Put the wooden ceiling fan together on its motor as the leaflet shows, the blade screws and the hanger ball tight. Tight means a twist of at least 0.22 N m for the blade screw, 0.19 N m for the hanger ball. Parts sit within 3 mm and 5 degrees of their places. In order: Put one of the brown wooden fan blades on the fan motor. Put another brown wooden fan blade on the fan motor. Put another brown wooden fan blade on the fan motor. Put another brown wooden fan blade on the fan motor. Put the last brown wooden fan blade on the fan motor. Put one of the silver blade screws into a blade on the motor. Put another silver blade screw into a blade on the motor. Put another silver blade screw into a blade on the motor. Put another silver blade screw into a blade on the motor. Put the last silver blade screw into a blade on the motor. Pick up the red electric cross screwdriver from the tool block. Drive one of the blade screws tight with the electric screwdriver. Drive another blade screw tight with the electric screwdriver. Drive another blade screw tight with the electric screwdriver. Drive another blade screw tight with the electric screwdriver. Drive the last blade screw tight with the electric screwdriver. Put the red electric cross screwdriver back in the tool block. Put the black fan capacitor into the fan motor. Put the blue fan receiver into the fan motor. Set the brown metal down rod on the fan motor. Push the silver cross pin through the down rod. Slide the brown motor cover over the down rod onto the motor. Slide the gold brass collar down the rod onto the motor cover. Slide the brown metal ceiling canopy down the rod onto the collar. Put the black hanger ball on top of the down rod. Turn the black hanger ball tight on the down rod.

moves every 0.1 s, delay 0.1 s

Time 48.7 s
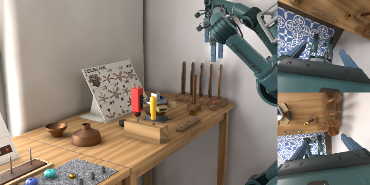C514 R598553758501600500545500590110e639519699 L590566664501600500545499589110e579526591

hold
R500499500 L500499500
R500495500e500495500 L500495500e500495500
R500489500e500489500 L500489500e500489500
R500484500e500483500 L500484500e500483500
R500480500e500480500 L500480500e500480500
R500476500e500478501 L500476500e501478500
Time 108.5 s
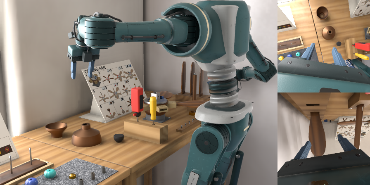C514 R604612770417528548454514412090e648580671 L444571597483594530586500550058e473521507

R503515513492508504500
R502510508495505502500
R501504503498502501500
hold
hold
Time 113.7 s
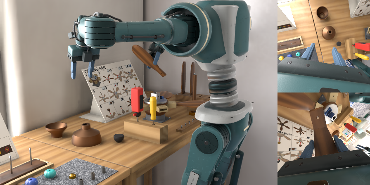C514 R514585734472578444543458420064e589551720 L444571597483594530586500550058e473521507

R463523470513489488500
R464523469514490488500
R465523468514491489500
R468522466515492490500
R470521463516492491500e463499477
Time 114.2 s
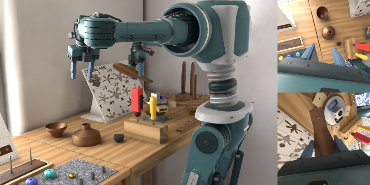C514 R494598717502592462550466420064e564550711 L444571597483594530586500550058e473521507

R472520460516493492500e466499475
R474519458516494493500
R477517457516495494500
R479515457516495495500
R480514458516496496500
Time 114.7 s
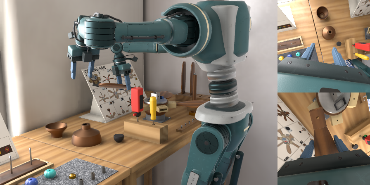C514 R480609695519598492556483419064e545551696 L444571597483594530586500550058e473521507

R482513460515496496500
R486510468512497497500
R490507478508498498500
R495503490504499499500
R499501497
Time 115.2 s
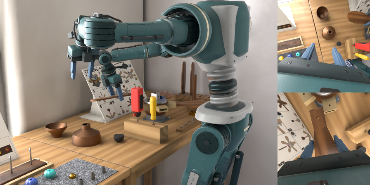C514 R472615676525595517561498421064e533551675 L444571596483594530586500550058e473521507

R500500500
hold
hold
R505511494
R511523489
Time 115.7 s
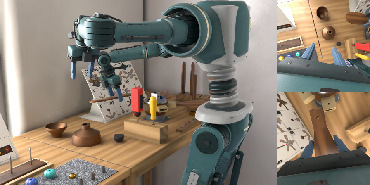C514 R472615675525595518561499421064e532551674 L444571597483594530586500550058e473521507

R514530486e510517503
R514529486
R512525487
R509519491
R507510497
